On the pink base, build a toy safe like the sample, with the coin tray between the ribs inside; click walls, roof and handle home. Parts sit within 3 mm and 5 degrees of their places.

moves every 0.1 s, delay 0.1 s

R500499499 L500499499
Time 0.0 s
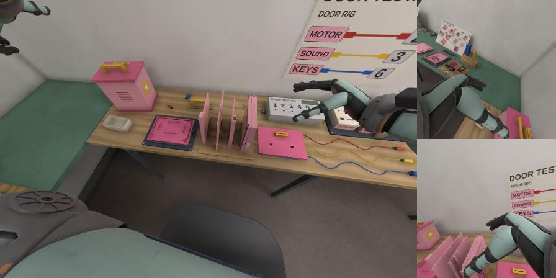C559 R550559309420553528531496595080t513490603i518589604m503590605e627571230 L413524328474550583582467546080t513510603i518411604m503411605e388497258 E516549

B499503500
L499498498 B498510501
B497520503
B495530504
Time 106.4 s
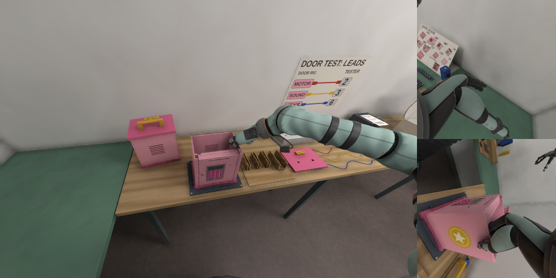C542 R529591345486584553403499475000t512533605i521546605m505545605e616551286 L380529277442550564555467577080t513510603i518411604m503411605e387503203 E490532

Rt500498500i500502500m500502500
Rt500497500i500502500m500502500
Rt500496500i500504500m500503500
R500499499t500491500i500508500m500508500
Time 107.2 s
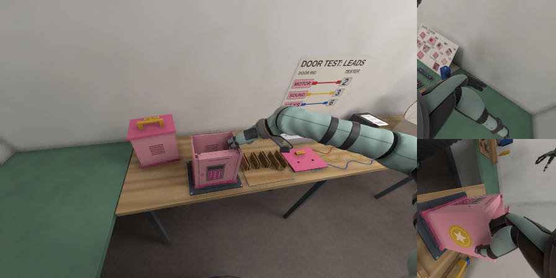C542 R530591345486584553403499475020t512523605i521556605m505556605e616551286 L380529277442550564555467577080t513510603i518411604m503411605e387503203 E490532

hold
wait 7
R500490499t500499500i500502500m500502500
R500479499t500493500i500508500m500508500
R501468499500501500500t500487500i500513500m500513500
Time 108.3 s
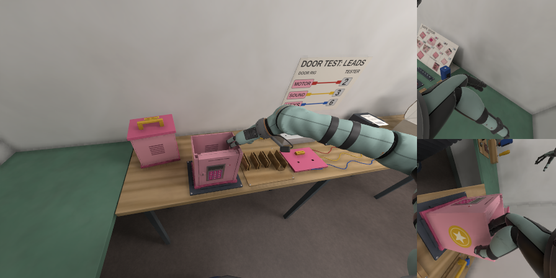C542 R530590345486584553403499475022t513522605i520557605m505557606e616550286 L380529277442550564555467577080t513510603i518411604m503411605e387503203 E490532

R503463499500503500500t500483500i500517500m500517500
R506469500500506500500t500485500i500514500m500514500
R509480502500510500500t500491499
R512490503500513501500
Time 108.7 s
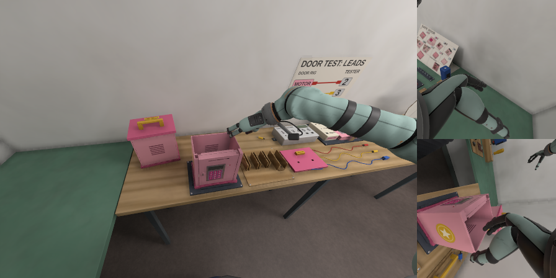C542 R531576345488584553402499480054t513506605i520573606m505573606e616544285 L380529277442550564555467577080t513510603i518411604m503411605e387503203 E490532

R514497503500515501500
R516502503500516500500
R516504503501517500500
R517506504501518500500
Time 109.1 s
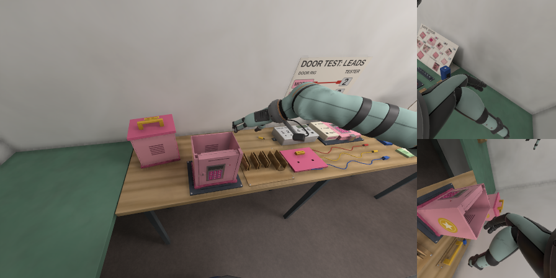C542 R537575347500584554400498502061t513502604i520577606m505577606e619541281 L380529277442550564555467577080t513510603i518411604m503411605e387503203 E490532

R516507504500518500500
R516506504500518499500
R517506504500518499500
R517507504500518500500
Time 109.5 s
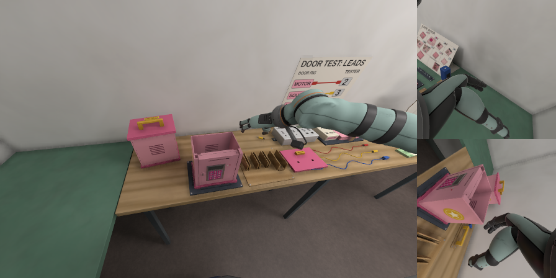C542 R545578349515584553404499529061t513502604i520577606m505577606e620539278 L380529277442550564555467577080t513510603i518411604m503411605e387503203 E490532

R517507504500518500500
R517506504500518500500
R516506504500518500500
R516506504500518500500
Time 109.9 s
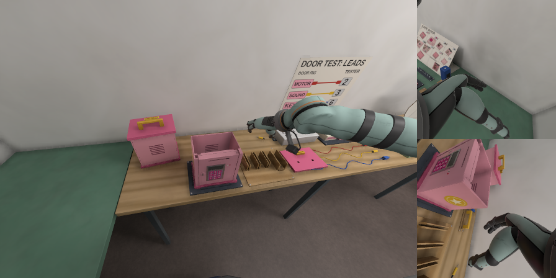C542 R553582351528584546416499554061t513502604i520577606m505577606e621540277 L380529277442550564555467577080t513510603i518411604m503411605e387503203 E490532

R517506504501518499500
R517506505501518499500
R517506505500518500500
R517507505500518500500
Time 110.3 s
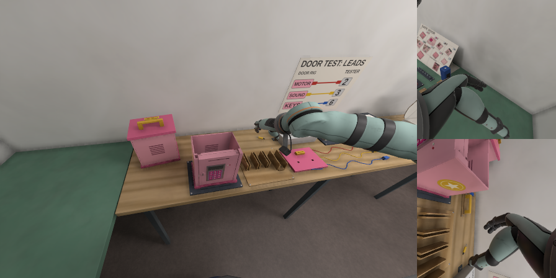C542 R561585353540584537434499575061t513502604i520577606m505577606e620542279 L380529277442550564555467577080t513510603i518411604m503411605e387503203 E490532

R517507504500518499500e496502507
R517506504500518499500
R517505505500518500500
R517506505500518500500
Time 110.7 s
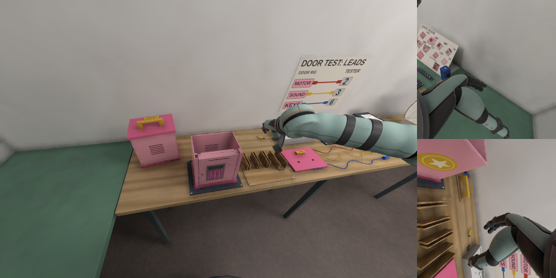C542 R569588355549584524457499590061t513502604i520577606m505577606e618542281 L380529277442550564555467577080t513510603i518411604m503411605e387502203 E490532

R517506505501517500500
R517506504503516503500
R516506503504516507500
R517505504505515508500
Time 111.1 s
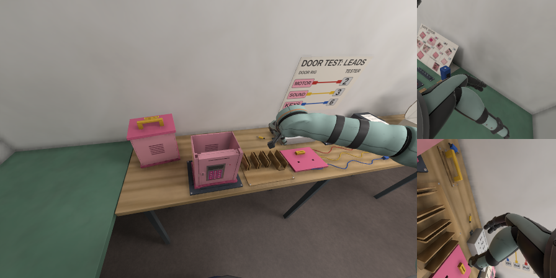C542 R577592357552585512482497598061t513502604i520577606m505577606e617545283 L380529277442550564555467577080t513510603i518411604m503411605e387502203 E490532

R517505504506514508500
R517505503506515508500
R517505503505515508500
R517505504505515508500
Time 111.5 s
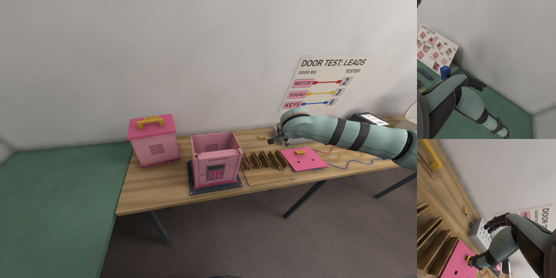C542 R584595359543590508506488599061t513502604i520577606m505577606e618546282 L380529277442550564555467577080t513510603i518411604m503411605e387503203 E490532

R517505503506515508500
R517505503506515508500
R517505503506514508500
R517505503506514508500
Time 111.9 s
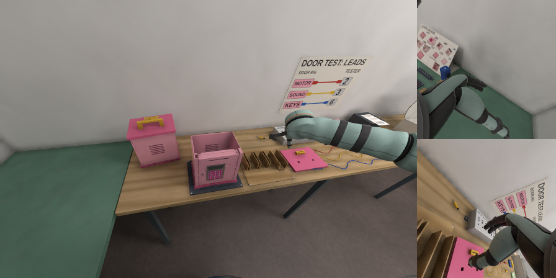C542 R591598361533594507531483594061t513502604i520577606m505577606e619547281 L380529277442550564555467577080t513510603i518411604m503411605e387502203 E490532

R517505503505515508500
R517505503505515508500
R516505503506515508500
R516505503506515508500
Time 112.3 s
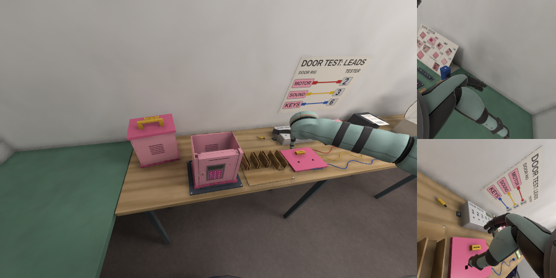C542 R598601363522597508553481583061t513502604i520577606m505577606e620548280 L380529277442550564555467577080t513510603i518411604m503411605e387503203 E490532

R517505503506515508500
R517505503506515508500
R517506503505515508500
R517506502505514508500e498501503
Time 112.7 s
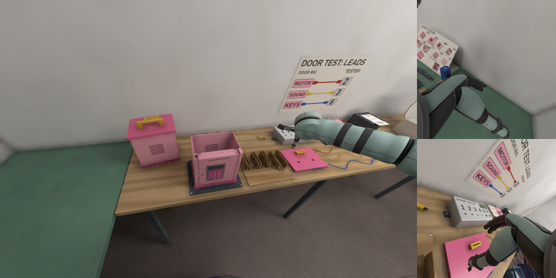C542 R606604365512598513573482566061t513502604i520577606m505577606e620550280 L380529277442550564555467577080t513510603i518411604m503411605e387503203 E490532

R515505502505513507500
R509501501504509504500
hold
hold
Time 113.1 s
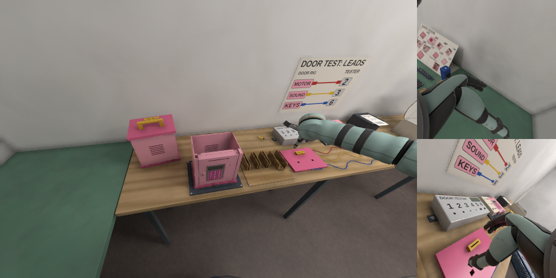C542 R611608367505598518585486550061t513502604i520577606m505577606e620551280 L380529277442550564555467577080t513510603i518411604m503411605e387503203 E490532

hold
R507502500502506504500
R514505502504512507500
R516506503505514508500
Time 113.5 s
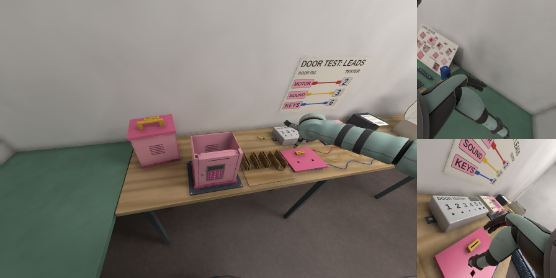C542 R613608367503598519588488546061t513502604i520577606m505577606e620551280 L380529277442550564555467577080t513510603i518411604m503411605e387503203 E490532

R516507503506515508500
R515508502506514507500
R512510501505511506500
R508509500503507504500
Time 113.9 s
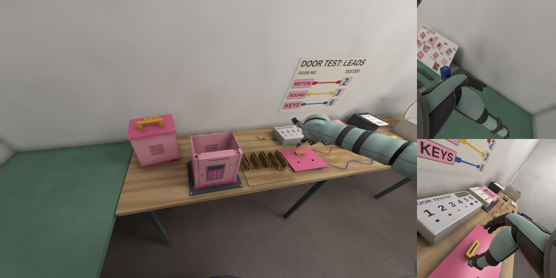C542 R620612369497596527597496526061t513502604i520577606m505577606e620553281 L380529277442550564555467577080t513510603i518411604m503411605e387503203 E490532

R504508500501504502500
R502504499501502501500
hold
R499498499500500500500
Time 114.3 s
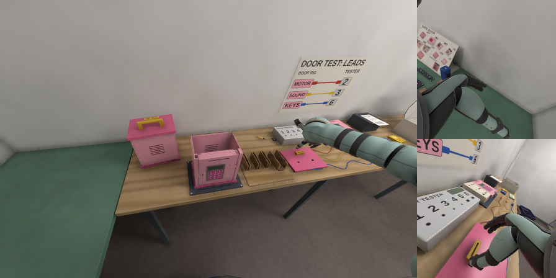C542 R622616369495595530598500518061t513502604i520577606m505577606e619555281 L380529277442550564555467577080t513510603i518411604m503411605e387503203 E490532

hold
hold
R500502499
R500506499
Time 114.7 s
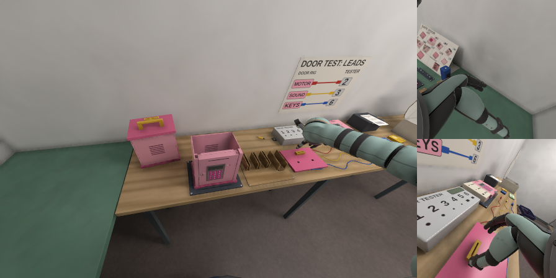C542 R622616369494595530598500518061t513502604i520577606m505577606e619556281 L380529277442550564555467577080t513510603i518411604m503411605e387503203 E490532

R500511499
R499514499
R500514499
R500513499
